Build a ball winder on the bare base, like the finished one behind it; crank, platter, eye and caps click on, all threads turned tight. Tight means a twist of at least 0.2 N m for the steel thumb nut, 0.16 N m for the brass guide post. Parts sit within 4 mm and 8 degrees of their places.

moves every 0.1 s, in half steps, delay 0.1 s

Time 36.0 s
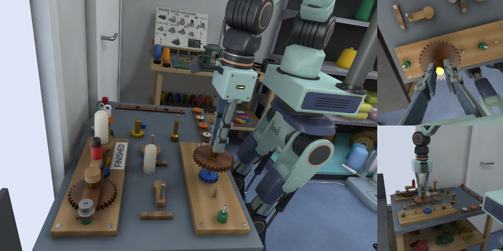C527 R532577373501600501485499599017e572446422

R514548455
R506542481
R503524495
R499506497499502502500
hold
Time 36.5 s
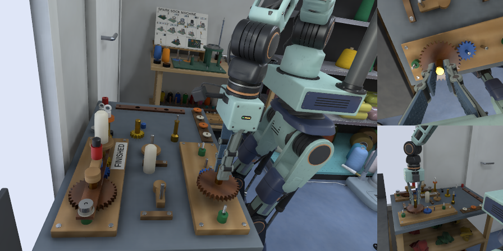C527 R534585366500600501486499599017e570452415

R499500502500500500500
R499500502
hold
R502500501
R502502501
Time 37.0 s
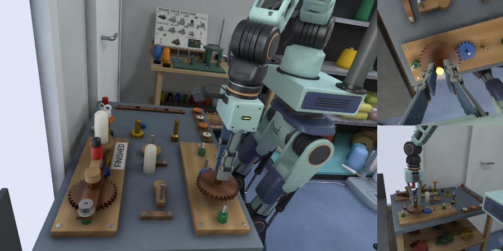C527 R534585367500600501486499599017e570452415

R500506500
R500510500
R500510500
R500510500
R500510500
